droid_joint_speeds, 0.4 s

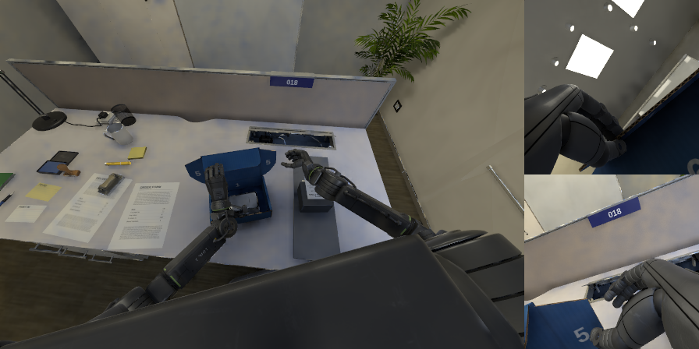R joints -5 48 -25 120 -8 -34 125, 494 -198 952, 54 70 -47, 79 -61 0, 33, tips 13 17 104, 18 62 105, 3 63 105, -10 63 102, -23 65 92. L joints 9 16 -54 86 -115 -62 123, 507 43 957, 99 -3 -13, -13 1 -99, 2, tips 12 -32 104, 18 -46 105, 5 -48 107, -10 -45 101, -23 -55 91. Torso joints 801. Base. Camera 119 -17 1459, 54 -13 -83, -23 -97 0

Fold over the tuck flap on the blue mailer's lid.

[0.00, 0.00, 0.00, 0.00, 0.00, 0.00, 0.00, 0.58, 0.000, 0.000, 0.000, 0.000, 0.000, 0.000, 0.000, 0.000, 0.000, 0.000, 0.000, 0.000, 0.000, 0.000, 0.000, -0.02, 0.00, 0.01, 0.01, 0.04, 0.03, -0.02, 0.89, 0.000, 0.019, 0.003, 0.001, -0.015, 0.003, -0.004, -0.021, 0.004, 0.000, -0.012, 0.000, 0.000, -0.010, 0.000, 0.000, 0.000, 0.000, 0.000]
